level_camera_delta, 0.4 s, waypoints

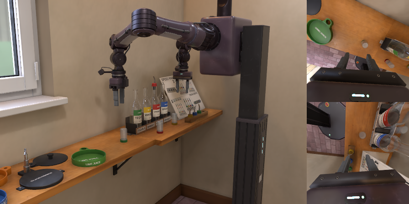R 178 294 1848, 0 100 0, -93 0 36, 48. L -165 284 1435, 0 100 0, 31 0 95, 54. Base. Camera 496, 0 19 98, 100 0 0

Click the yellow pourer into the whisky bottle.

R553572517500500500500 L501500501 B500500500
